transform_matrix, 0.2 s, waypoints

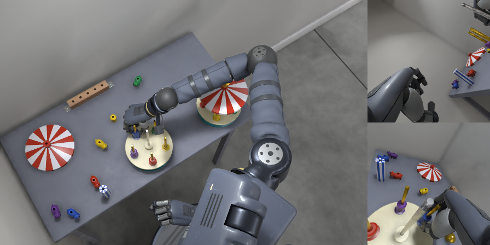R 486 -132 885, -10 17 -98, 81 59 2, 12, tips 15 28 124, 15 65 126, 7 45 62, -10 43 56, -22 42 51. L 240 44 931, 51 61 -60, -63 -21 -75, 25, tips 16 -19 107, 17 -75 107, 6 -43 74, -10 -40 66, -21 -39 59. Base. Camera 104 154 2216, 19 -30 -94, -77 -63 4
right matrix: -0.581 0.808 -0.096 0.486 0.791 0.589 0.166 -0.132 0.191 0.020 -0.981 0.885; gripper: 0.012; thumb: 0.015 0.028 0.124; index: 0.015 0.065 0.126; middle: 0.007 0.045 0.062; ring: -0.010 0.043 0.056; little: -0.022 0.042 0.051
left matrix: 0.582 -0.630 0.514 0.240 -0.763 -0.206 0.613 0.044 -0.280 -0.749 -0.601 0.931; gripper: 0.025; thumb: 0.016 -0.019 0.107; index: 0.017 -0.075 0.107; middle: 0.006 -0.043 0.074; ring: -0.010 -0.040 0.066; little: -0.021 -0.039 0.059
base: 0.000 0.000 0.000

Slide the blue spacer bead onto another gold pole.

right gripper: 0.021; thumb: 0.015 0.021 0.124; index: 0.015 0.072 0.126; middle: 0.007 0.044 0.068; ring: -0.010 0.041 0.060; little: -0.021 0.040 0.054
left matrix: 0.581 -0.632 0.512 0.240 -0.764 -0.208 0.611 0.044 -0.279 -0.747 -0.604 0.930; thumb: 0.016 -0.020 0.107; index: 0.016 -0.075 0.108; middle: 0.006 -0.044 0.074
